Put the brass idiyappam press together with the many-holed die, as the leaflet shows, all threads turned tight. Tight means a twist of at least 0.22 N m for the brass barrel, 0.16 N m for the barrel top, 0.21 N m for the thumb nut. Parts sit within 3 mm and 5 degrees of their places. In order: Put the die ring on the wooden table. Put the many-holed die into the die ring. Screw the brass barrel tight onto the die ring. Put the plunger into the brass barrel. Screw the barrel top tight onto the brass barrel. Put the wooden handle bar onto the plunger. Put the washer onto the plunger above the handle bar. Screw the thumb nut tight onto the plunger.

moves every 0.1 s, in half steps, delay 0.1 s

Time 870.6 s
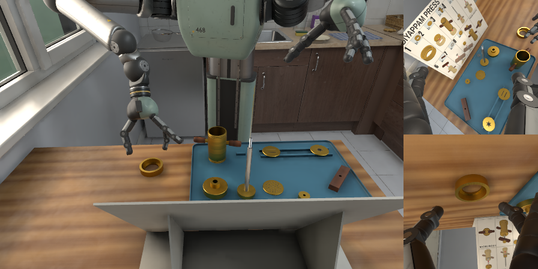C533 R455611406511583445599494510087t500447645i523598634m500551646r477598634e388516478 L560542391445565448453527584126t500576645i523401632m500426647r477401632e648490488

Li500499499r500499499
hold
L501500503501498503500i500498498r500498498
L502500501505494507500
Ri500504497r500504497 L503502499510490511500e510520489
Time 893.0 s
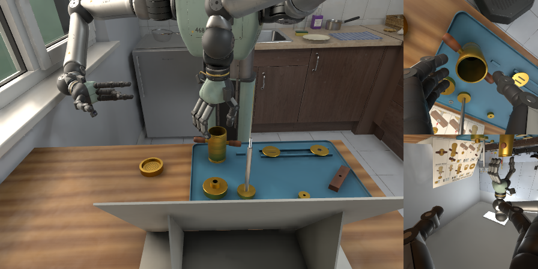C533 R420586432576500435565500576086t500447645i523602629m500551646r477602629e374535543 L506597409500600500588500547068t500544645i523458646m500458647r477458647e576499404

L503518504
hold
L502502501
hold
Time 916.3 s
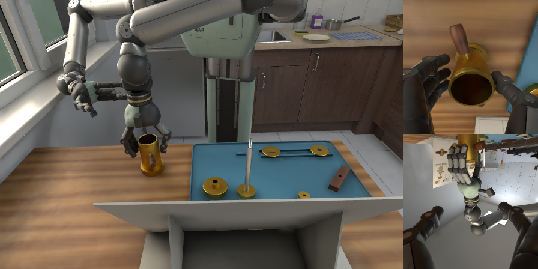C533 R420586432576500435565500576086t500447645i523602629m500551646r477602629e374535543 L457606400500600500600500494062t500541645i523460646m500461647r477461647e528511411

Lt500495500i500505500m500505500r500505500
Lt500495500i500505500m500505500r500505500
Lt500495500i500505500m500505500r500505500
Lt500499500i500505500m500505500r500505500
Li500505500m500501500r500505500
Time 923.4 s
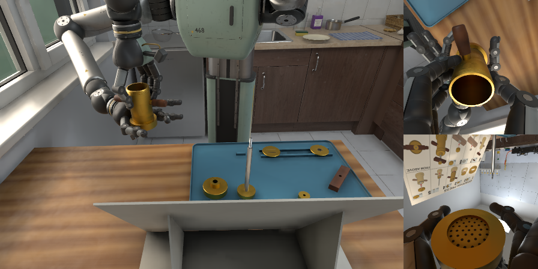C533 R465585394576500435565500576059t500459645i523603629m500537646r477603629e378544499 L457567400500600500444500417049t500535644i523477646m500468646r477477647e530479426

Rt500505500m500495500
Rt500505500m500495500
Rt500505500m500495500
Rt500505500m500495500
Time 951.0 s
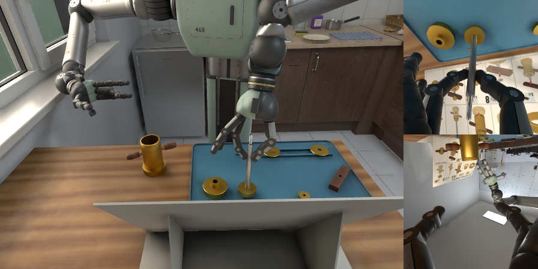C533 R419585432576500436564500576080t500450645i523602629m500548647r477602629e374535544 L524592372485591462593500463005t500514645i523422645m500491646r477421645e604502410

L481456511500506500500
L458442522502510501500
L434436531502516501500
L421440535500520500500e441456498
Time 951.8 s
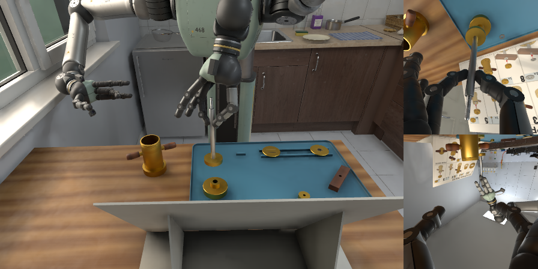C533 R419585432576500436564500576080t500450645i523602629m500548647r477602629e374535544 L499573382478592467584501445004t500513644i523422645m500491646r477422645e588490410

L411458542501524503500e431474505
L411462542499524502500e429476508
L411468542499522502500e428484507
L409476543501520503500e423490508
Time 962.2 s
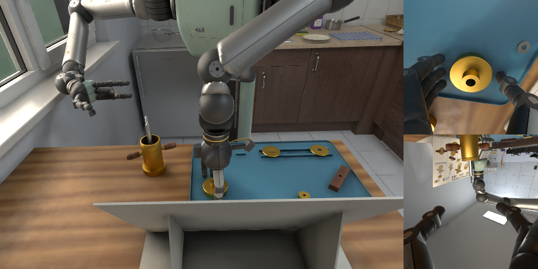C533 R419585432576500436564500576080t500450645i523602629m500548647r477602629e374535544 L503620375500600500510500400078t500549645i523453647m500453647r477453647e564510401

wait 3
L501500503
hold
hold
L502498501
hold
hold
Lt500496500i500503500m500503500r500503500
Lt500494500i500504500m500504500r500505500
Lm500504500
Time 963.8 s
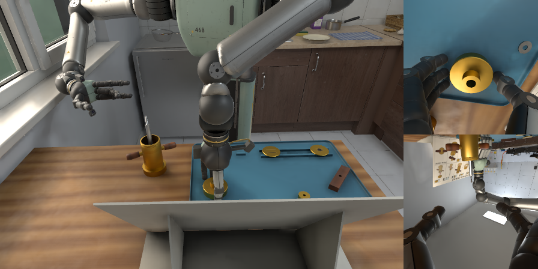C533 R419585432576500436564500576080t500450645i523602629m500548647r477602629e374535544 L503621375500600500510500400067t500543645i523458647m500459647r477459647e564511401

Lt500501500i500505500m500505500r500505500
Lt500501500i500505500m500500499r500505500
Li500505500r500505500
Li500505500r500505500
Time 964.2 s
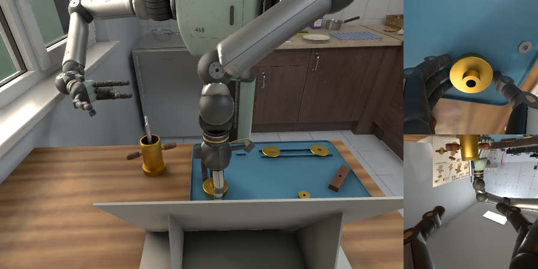C533 R419585432576500436564500576080t500450645i523602629m500548647r477602629e374535544 L503620375500600500510500400064t500543645i523463647m500461647r477465647e564511401

Li500506500r500505500
Li500506500r500505500
Li500506500r500506500
Li500502500r500500499
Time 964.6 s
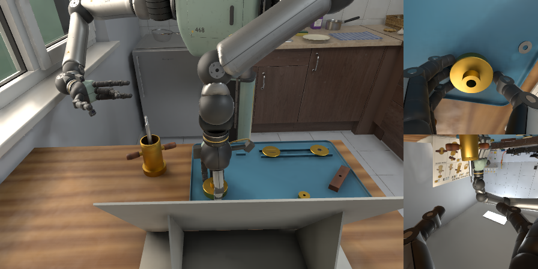C533 R419585432576500436564500576080t500450645i523602629m500548647r477602629e374535544 L503620375500600500510500400065t500543645i523469647m500460646r477469647e564511401

Lt500493499i500503499m500503500r500503499
Lt500485498i500506498m500507500r500506498
Lt500480497i500509498m500509500r500509498
L502490501500496500500i500509498r500510498
L501474503500492500500t500481497i500511498m500510499r500511498
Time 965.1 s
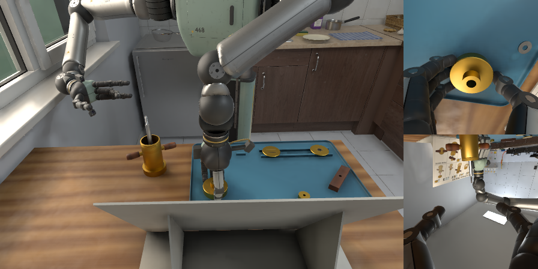C533 R419585432576500436564500576080t500450645i523602629m500548647r477602629e374535544 L503620375500600500510500401061t500541645i523470647m500462646r477470646e564511401

L498452504500478500500
L492432507500456500500
L481418511500434500500
L469412518501414498500
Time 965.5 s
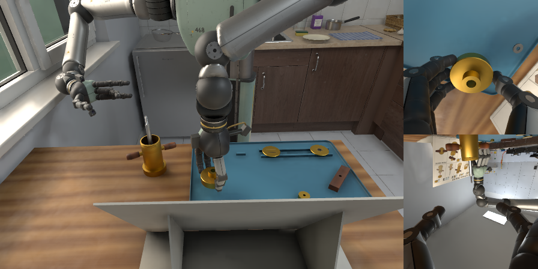C533 R419585432576500436564500576080t500450645i523602629m500548647r477602629e374535544 L502609376500600500535500406060t500541645i523471647m500462646r477470647e566507401

L457414524501402498500e473474509
L451420528501396498500e462464515
L447426528503394499500e454452522
L447432532503392499500e449450527
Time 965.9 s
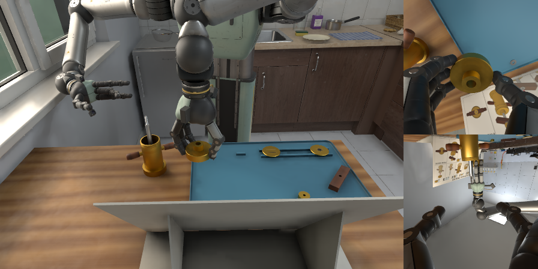C533 R419585432576500436564500576080t500450645i523602629m500548647r477602629e374535544 L492591381500600500589500455060t500541645i523471647m500462646r477470647e562501404

L444436533501392498500e446454530
L442440534501392498500e442458534
L436442536503394499500e438462537
L433444539503396499500e435472538
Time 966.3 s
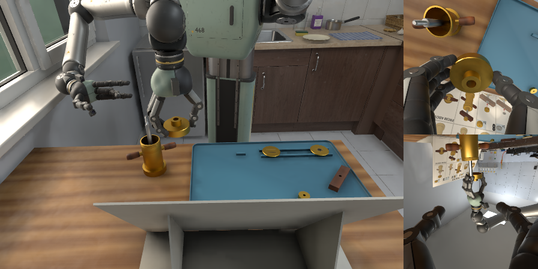C533 R419585432577500436564500577080t500450645i523602629m500548647r477602629e374535544 L478578389500600500594500535060t500541645i523471647m500462646r477470647e550490410

L430450540500402500500e430478540
L430462540500414500500e430492535
L443482535500434500500e440508524
L465508523500454500500e460520510
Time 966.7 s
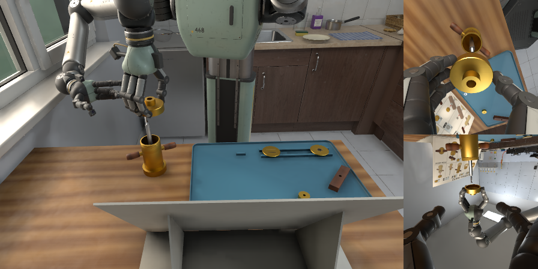C533 R419585432576500436564500576080t500450645i523602629m500548647r477602629e374535544 L462569397500600500550500587060t500541645i523471647m500462646r477470647e536485418

L487518509500476500500
hold
hold
L503496504499500502500
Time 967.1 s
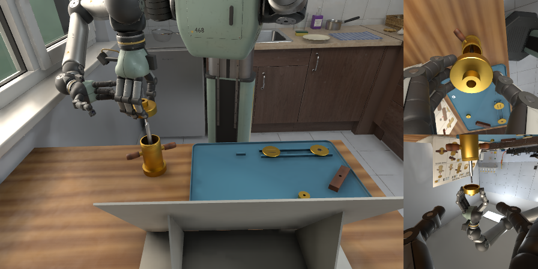C533 R419585432576500436564500576080t500450645i523602629m500548647r477602629e374535544 L459572399500600500536500593060t500541645i523471647m500462646r477470647e531488419

hold
hold
hold
L507506503496500498500
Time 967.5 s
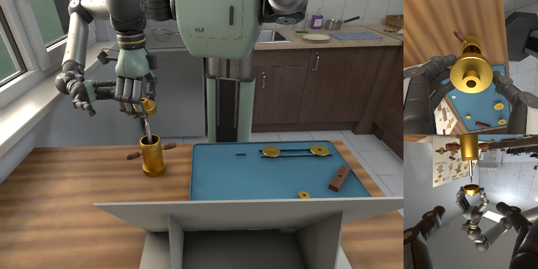C533 R419585432576500436564500576080t500450645i523602629m500548647r477602629e374535544 L458572399500600500536500593060t500541645i523471647m500462646r477470647e531488419

L508514506495500497500
L505518507
L503520504
L504526502
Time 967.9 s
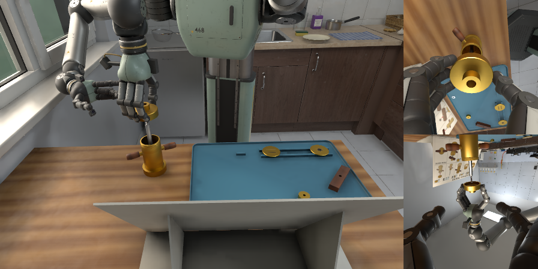C533 R419585432576500436564500576080t500450645i523602629m500548647r477602629e374535544 L459576400501600497536502593060t500541645i523471647m500462646r477470647e531489418

L504530502
L504534502
L504532502
L504518502
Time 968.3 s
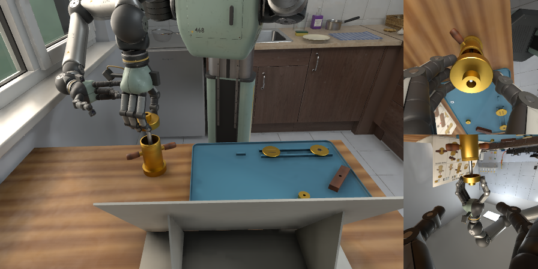C533 R419585432576500436564500576080t500450645i523602629m500548647r477602629e374535544 L459583400501600498536502593060t500541645i523471647m500462646r477470647e531493416

hold
hold
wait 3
L504498502
L504502502
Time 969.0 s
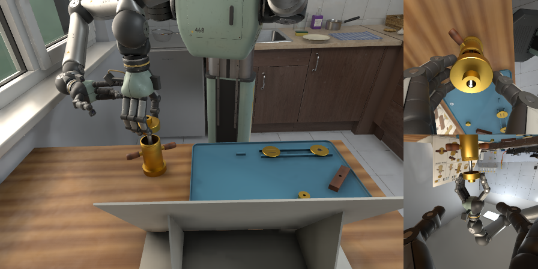C533 R419585432576500436564500576080t500450645i523602629m500548647r477602629e374535544 L459585400501600497536502593060t500541645i523471647m500462646r477470647e531495415

L504510502
L504518502
L503526504e489512499
L503530504
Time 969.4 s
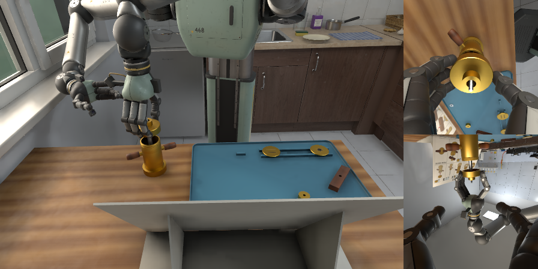C533 R419585432576500436564500576080t500450645i523602629m500548647r477602629e374535544 L459588400501600497536502593060t500541645i523471647m500462646r477470647e531496415

L504528502
L504522502
L504516502
L504512502
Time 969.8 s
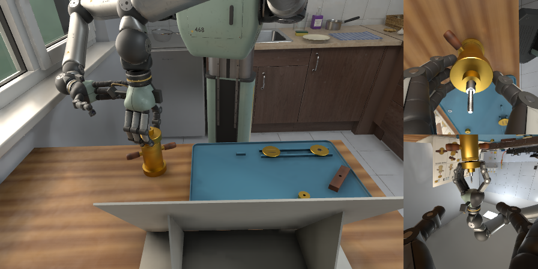C533 R419585432576500436564500576080t500450645i523602629m500548647r477602629e374535544 L459594400501600497536502593060t500541645i523471647m500462646r477470647e530500414

L504510502
L504506502
hold
hold
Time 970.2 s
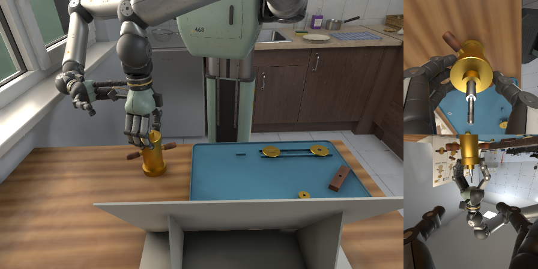C533 R419585432576500436564500576080t500450645i523602629m500548647r477602629e374535544 L459596399501600497536502593060t500541645i523471647m500462646r477470647e529501413

L505502503
L505500503500506500500
L505500504500546500500
L505500504500588500500e494478513
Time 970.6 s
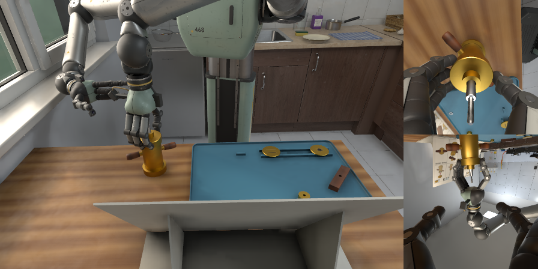C533 R419585432576500436564500576080t500450645i523602629m500548647r477602629e374535544 L459596399501600497542503591060t500541645i523471647m500462646r477470647e530501413

L505500504499606502500
L506500505499612502500e498472514
L506500505499612502500e495472515
L506500505499612502500e494474517
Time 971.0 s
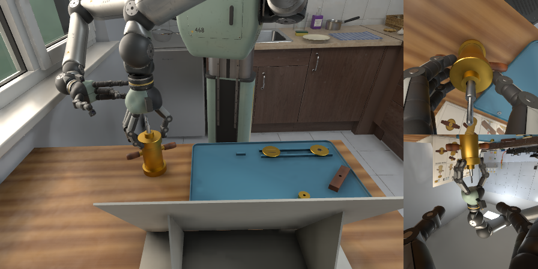C533 R419585432576500436564500576080t500450645i523602629m500548647r477602629e374535544 L459596400498600497594503534060t500540645i523471647m500462646r477470647e530495416

L507500503499612502500e492478516
L507500503499610502500e496488509
L505500503499612502500e497500501
L506500501499610502500e501510494
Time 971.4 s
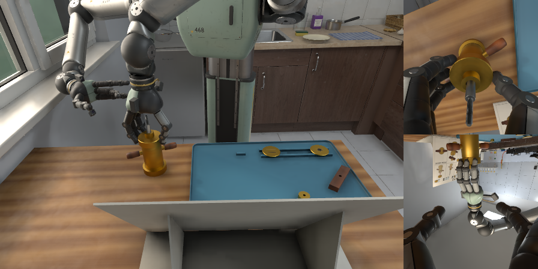C533 R419585432576500436564500576080t500450645i523602629m500548647r477602629e374535544 L459597400497600498588502453060t500540645i523471647m500462646r477470647e529490419

L506500501501612503500e498510495
L506500501501612503500e496504500
L506500501499608502500e493506501
L504500500499610502500t500482497i500510498m500511498e492512498
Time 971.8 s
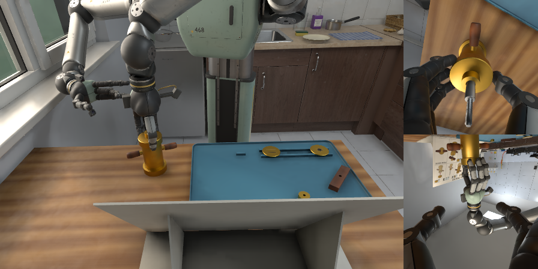C533 R419585432576500436564500576080t500450645i523602629m500548647r477602629e374535544 L459597400497600501523502403060t500540645i523471647m500462646r477470647e530490419

L504500500499610502500e491510500
L505500498499610502500e490508502
L504500497499610502500e488510501
L503500499499610502500e488512501
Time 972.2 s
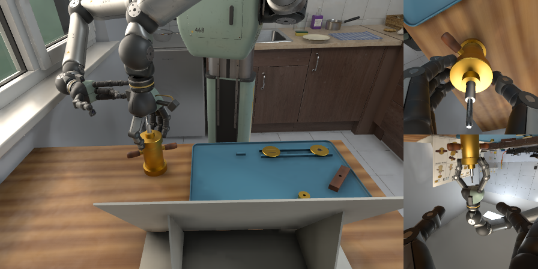C533 R419585432576500436564500576080t500450645i523602629m500548647r477602629e374535544 L459597400499600503443502418060t500540645i523471647m500462646r477470647e529491419

L503500499499610502500e488512501
L504500497499610502500e486512502
L503502499499608502500e487506505
L503502499499610502500e488504506
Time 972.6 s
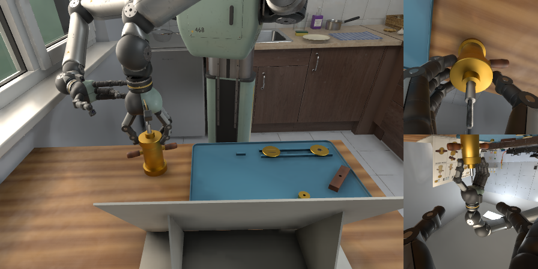C533 R419585432576500436564500576080t500450645i523602629m500548647r477602629e374535544 L459597400502600502401502487060t500540645i523471647m500462646r477470647e527493419

L503500499499610502500e489506504
L503500499499610502500e492506503
L503502499501610503500e495504502
L503500499500610504500e496504500
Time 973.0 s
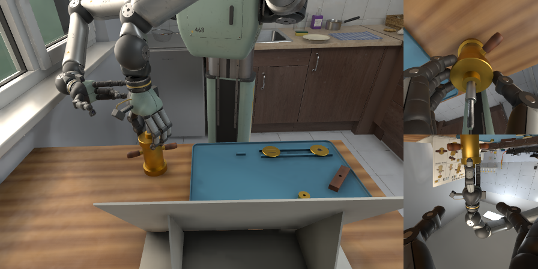C533 R419585432576500436564500576080t500450645i523602629m500548647r477602629e374535544 L459597400503600500424502565060t500541645i523471647m500463646r477471647e525493420

L502500501498610504500
L502500501499604502500
L504500502499566502500
hold
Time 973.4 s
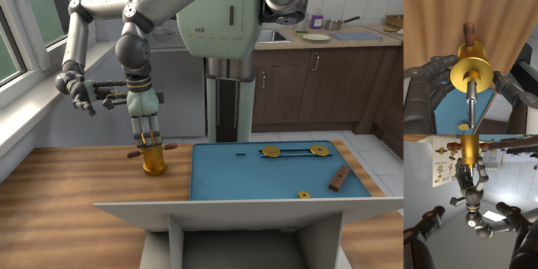C533 R419585432576500436564500576080t500450645i523602629m500548647r477602629e374535544 L459597400503600498491503600060t500541645i523471647m500463646r477471646e525490422

L504500500502502501500
hold
hold
L504502502t500486498i500506499m500507499r500507499
Lt500495500i500502500m500502500r500502500
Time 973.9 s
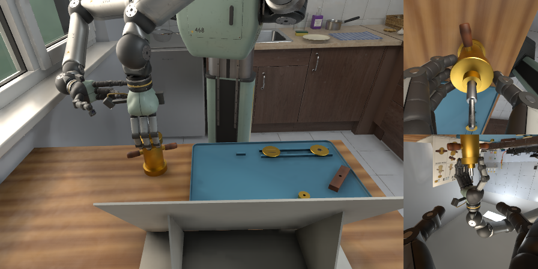C533 R419585432576500436564500576080t500450645i523602629m500548647r477602629e374535544 L459597400502600498494502600060t500541645i523471647m500463646r477471646e525489422

Lt500501500i500499500m500499500r500499500
hold
Lt500501500i500499500m500499500r500499500
Li500499500m500499500r500499500
Lt500503500i500497500m500497500r500497500
Lt500507500i500491500m500493500r500491500
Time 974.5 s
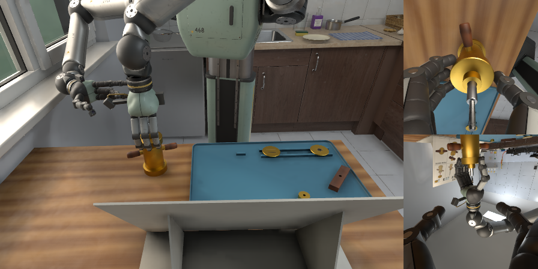C533 R419585432576500436564500576080t500450645i523602629m500548647r477602629e374535544 L459597400502600498494502600064t500544645i523469647m500461646r477469647e525489422

Lt500508500i500486500r500488500
Lt500504500m500496501r500489500
Lt500501500i500493500m500500501
Lt500498500
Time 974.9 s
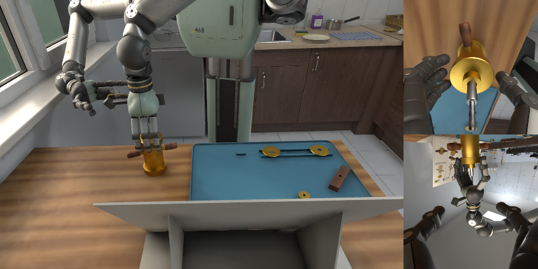C533 R419585432576500436564500576080t500450645i523602629m500548647r477602629e374535544 L459598400502600498494502600077t500550645i523458647m500455646r477459647e525489422

L502498501500492500500t500497500m500501500
L502496501501454503500t500496500
L504494502503410504500t500497500
L504494500503390504500
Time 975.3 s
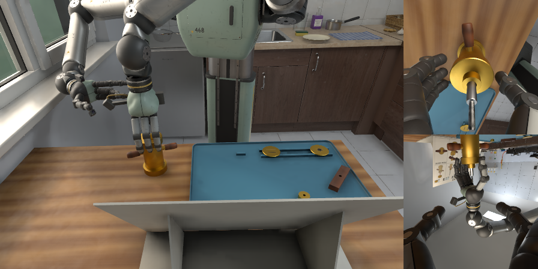C533 R419585432576500436564500576080t500450645i523602629m500548647r477602629e374535544 L459597400502600499480502598074t500548645i523456647m500456647r477456647e526490421

L504498500502388501500
L502498501501388498500
L501498503501386498500
L502498501501388498500
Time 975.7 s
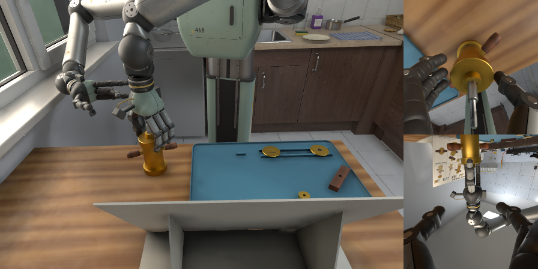C533 R419585432576500436564500576080t500450645i523602629m500548647r477602629e374535544 L459597400500600500414500550072t500546645i523456647m500456647r477456647e530497415

L504500502501390498500
L504500502501388498500
L504498502501388498500e495514497
L502498501501386498500e494498504
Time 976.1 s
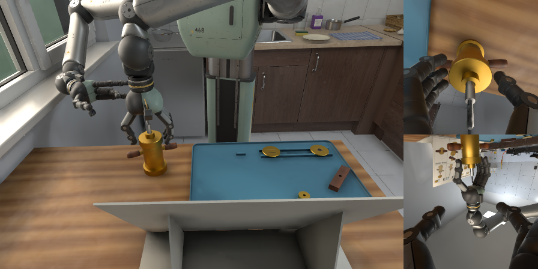C533 R419585432576500436564500576080t500450645i523602629m500548647r477602629e374535544 L459597400500600500405500468072t500546645i523456647m500456647r477456647e531504412

L501498503501390498500e494500504
L503498504501388498500e495504502
L504498502501388498500e494500504
L504498502501388498500e494498504
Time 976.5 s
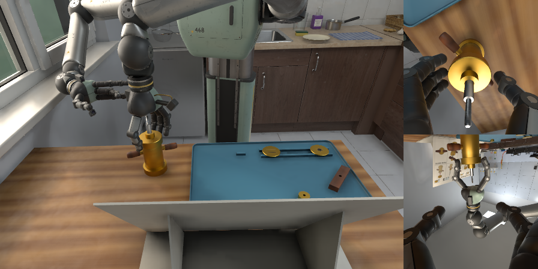C533 R419585432576500436564500576080t500450645i523602629m500548647r477602629e374535544 L459597400500600500462500407072t500546645i523456647m500456647r477456647e531504412

L502498501501386498500e495504502
L502498501500388500500e495502502
L504500502500390500500e497502501
L504498502503388499500e495502502
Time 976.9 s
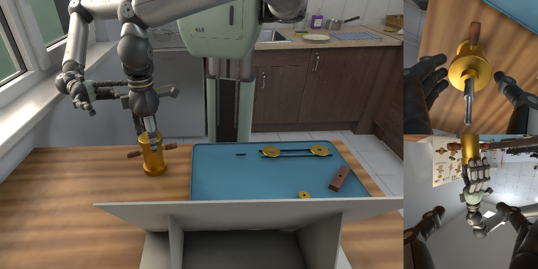C533 R419585432576500436564500576080t500450645i523602629m500548647r477602629e374535544 L459597400500600500545500411072t500546645i523456647m500456647r477456647e531503412

L502498501503388499500e495504502
L502498501501388498500e495506502
L504500502501386498500e495504502
L504498502501388498500e496498503
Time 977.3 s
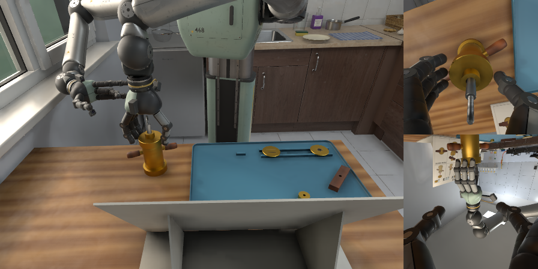C533 R419585432576500436564500576080t500450645i523602629m500548647r477602629e374535544 L459597400500600500597500475072t500546645i523456647m500456647r477456647e531504412

L504498502500388500500e497500501
L502498501500388500500e497502501
L502498501503396499500
L504498502502436501500
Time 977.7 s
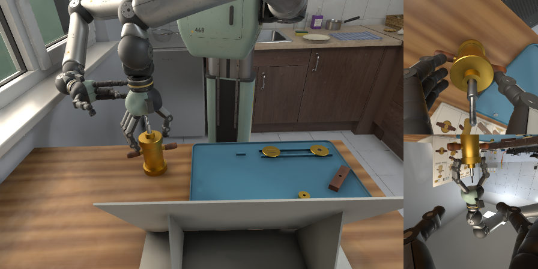C533 R419585432576500436564500576080t500450645i523602629m500548647r477602629e374535544 L459597400500600500582500557072t500546645i523456647m500456647r477456647e531504412

L504500500500478500500
hold
hold
Lt500498500i500501500m500502500r500502500
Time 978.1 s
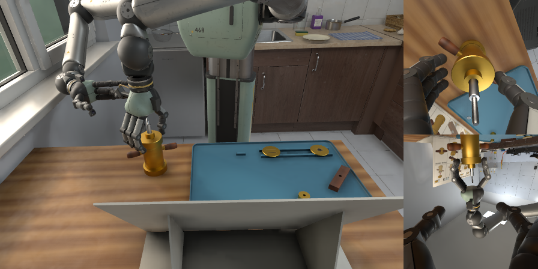C533 R419585432576500436564500576080t500450645i523602629m500548647r477602629e374535544 L459597400500600500562500578072t500546645i523456647m500456647r477456647e531506411

Lt500495500i500504500m500505500r500505500
L503498504
Lt500495500i500505500m500505500r500505500
L504498502t500501500i500505500m500505500r500505500
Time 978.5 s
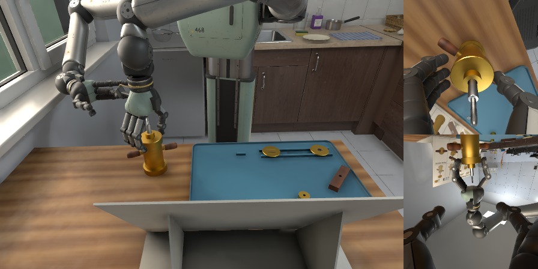C533 R419585432576500436564500576080t500450645i523602629m500548647r477602629e374535544 L459597400500600500562500578065t500543645i523459647m500460647r477460647e531506411

Li500505500m500505500r500505500
Li500505500m500505500r500505500
Li500505500m500499500r500505500
Li500505500m500499500r500505500
Li500505500r500505500
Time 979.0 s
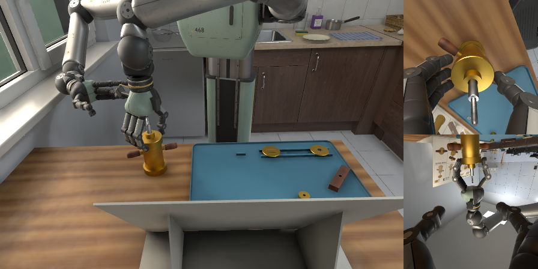C533 R419585432576500436564500576080t500450645i523602629m500548647r477602629e374535544 L459597400500600500562500578064t500545645i523466647m500463647r477467647e531506411

Li500506500r500505500
Li500506500r500505500
Li500502500r500501500
Lt500493500i500503499m500503500r500503500
Lt500486498i500506498m500507499r500506498
Lt500480497i500509497m500510498r500509497
Lt500483497i500510497
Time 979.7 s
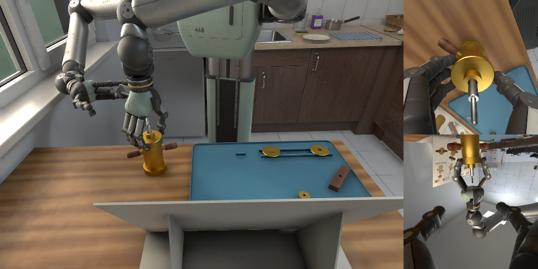C533 R419585432576500436564500576080t500450645i523602629m500548647r477602629e374535544 L459597400500600500562500578060t500542645i523471647m500463647r477471646e531506411

L504500502t500482498i500512498m500511499r500511498
L504502502500508500500t500482497
L503502504499548502500i500511498m500510499e491486509
L503502504499590502500
L502502505499608502500
